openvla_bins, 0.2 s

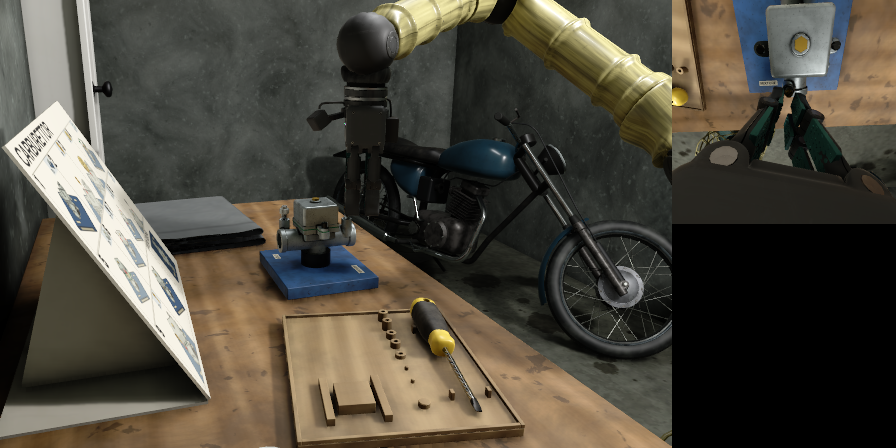R 39 -34 912, -2 96 28, -2 -28 96, 13. Camera 1164, 1 -96 -28

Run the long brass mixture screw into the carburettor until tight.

126 126 134 129 52 106 30
